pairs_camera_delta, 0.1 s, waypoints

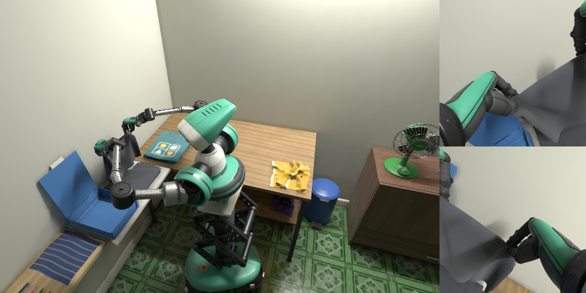R -594 -87 1650, -38 73 56, -90 -43 -6, 3, tips 13 35 124, 22 51 126, 4 55 126, -13 48 122, -28 49 109. L -662 30 1502, -28 56 78, 83 54 -10, 1, tips 16 -35 124, 22 -52 126, 4 -51 125, -13 -48 122, -28 -49 109. Base. Camera 1238, -3 -79 -61

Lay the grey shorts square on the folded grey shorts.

R: position x=-27 y=+6 z=+12 rotation rx=+1.6 ry=-4.3 rz=+4.6 grip=-3 thumb thumb_x=+7 thumb_y=+34 thumb_z=-17 index index_x=-3 index_y=-22 index_z=-10 middle middle_x=+1 middle_y=-11 middle_z=-5 ring ring_x=+0 ring_y=+0 ring_z=+0 little little_x=+0 little_y=+1 little_z=+0 | L: position x=-26 y=+8 z=+12 rotation rx=+3.1 ry=-4.3 rz=+4.0 grip=-1 thumb thumb_x=+3 thumb_y=-36 thumb_z=-18 index index_x=-4 index_y=+23 index_z=-11 middle middle_x=+1 middle_y=+10 middle_z=-5 ring ring_x=+0 ring_y=+0 ring_z=+0 little little_x=+0 little_y=-1 little_z=+0 | base forward=+1 left=+1 turn_left=+0.0
